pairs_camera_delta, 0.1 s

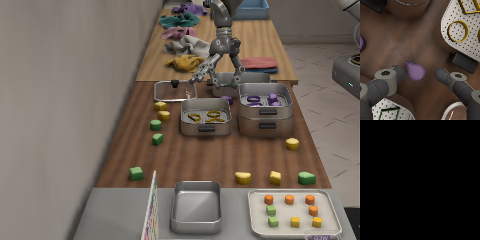R 173 -140 2140, 4 100 2, -91 4 -40, 44, tips 0 -35 176, 30 124 157, 0 32 178, -30 125 157. Base. Camera 788, -2 -92 -39

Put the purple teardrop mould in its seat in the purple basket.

position x=-4 y=+17 z=+12 rotation rx=-0.3 ry=+1.4 rz=+1.1 grip=+1 thumb thumb_x=+0 thumb_y=+0 thumb_z=+0 middle middle_x=+0 middle_y=+0 middle_z=+0 ring ring_x=+0 ring_y=+0 ring_z=+0
